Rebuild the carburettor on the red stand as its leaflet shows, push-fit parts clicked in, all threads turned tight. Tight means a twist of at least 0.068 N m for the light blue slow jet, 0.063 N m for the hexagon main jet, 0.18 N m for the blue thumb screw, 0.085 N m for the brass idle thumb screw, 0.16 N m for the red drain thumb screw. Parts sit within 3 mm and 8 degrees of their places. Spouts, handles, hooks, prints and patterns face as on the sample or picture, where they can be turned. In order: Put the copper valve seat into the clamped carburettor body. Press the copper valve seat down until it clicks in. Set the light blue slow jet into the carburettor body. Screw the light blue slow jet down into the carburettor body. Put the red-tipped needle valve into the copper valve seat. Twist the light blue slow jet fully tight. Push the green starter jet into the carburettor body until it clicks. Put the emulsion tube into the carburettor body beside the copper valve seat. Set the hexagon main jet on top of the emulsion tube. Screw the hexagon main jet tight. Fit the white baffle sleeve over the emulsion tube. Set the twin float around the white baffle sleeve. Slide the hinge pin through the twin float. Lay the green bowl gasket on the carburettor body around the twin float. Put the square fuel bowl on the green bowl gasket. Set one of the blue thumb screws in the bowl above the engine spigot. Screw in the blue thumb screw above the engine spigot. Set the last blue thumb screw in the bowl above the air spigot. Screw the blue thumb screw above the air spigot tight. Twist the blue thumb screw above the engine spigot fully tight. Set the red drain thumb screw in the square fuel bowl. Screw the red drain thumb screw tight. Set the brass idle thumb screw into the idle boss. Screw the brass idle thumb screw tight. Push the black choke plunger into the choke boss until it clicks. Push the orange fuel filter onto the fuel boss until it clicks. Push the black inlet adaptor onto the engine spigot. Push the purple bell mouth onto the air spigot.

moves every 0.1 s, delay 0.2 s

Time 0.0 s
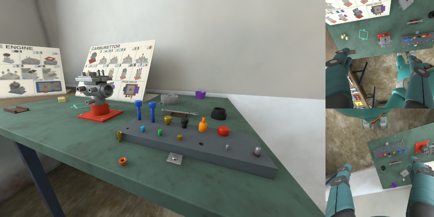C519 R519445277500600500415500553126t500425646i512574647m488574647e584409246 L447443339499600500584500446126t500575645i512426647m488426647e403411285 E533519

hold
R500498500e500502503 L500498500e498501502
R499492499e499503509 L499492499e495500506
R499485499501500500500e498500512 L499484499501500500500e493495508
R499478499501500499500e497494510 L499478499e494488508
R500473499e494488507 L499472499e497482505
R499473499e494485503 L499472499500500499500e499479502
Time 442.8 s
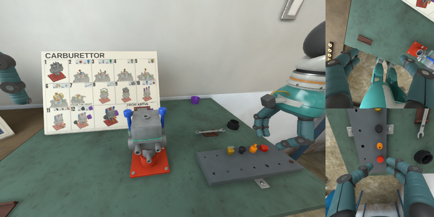C529 R574556307500600500485500599030t500476645i512523647m488523647e628471262 L430518283500600500587500549095t500556646i512445647m488444647e372457235 E491529

R500511500
R500508500
R500506500
hold
hold
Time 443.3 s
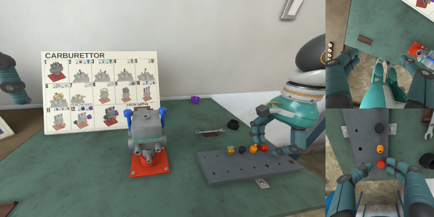C529 R573563307500600500485500599030t500476645i512523647m488523647e627475263 L430518283500600500587500549095t500556646i512445647m488444647e372457235 E491529

hold
Rt500505500i500495500m500495500
hold
Ri500495500m500495500
Rt500505500i500495500m500494500
Rt500504500i500495500m500495500
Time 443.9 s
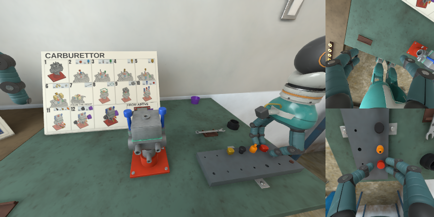C529 R573563307500600500485500599023t500479645i512520647m488520647e627475264 L430518283500600500587500549095t500556646i512445647m488444647e372457235 E491529

Rt500504500i500495500m500495500
Rt500504500i500495500m500494500
Rt500504500i500495500m500494500
Rt500501500i500499500m500499500
Rt500505498i500496498m500496498
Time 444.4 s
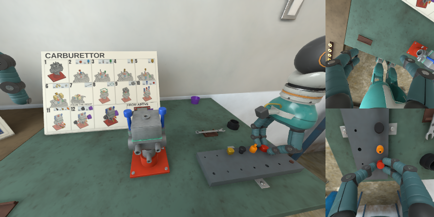C529 R573563307500600500485500599012t500485645i512514647m488513647e627475263 L430518283500600500587500549095t500556646i512445647m488444647e372457235 E491529

Rt500510495i500493496m500492496
Rt500513494i500490496m500490495
R500498500
R500494500m500491496
R499487500501499500500
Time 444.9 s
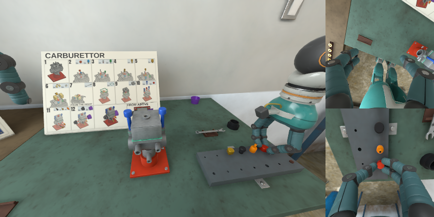C529 R573563307500600500485500599008t500486645i512512646m488511646e627475263 L430518283500600500587500549095t500556646i512445647m488444647e372457235 E491529

R497479500500498500500t500512495m500491497
R486474499500495500500
R469471498500490500500
R457472497500487500500
R451474497500486500500
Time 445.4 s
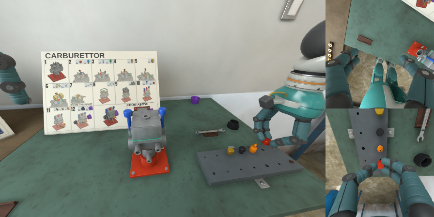C529 R571555306500600500481500598008t500487645i512512646m488511646e628471263 L430518283500600500587500549095t500556646i512445647m488444647e372457235 E491529

R450477496499487500500e473501530
R450477496500487500500
R450477496500487500500
R450477497500487500500
R450477497500487500500
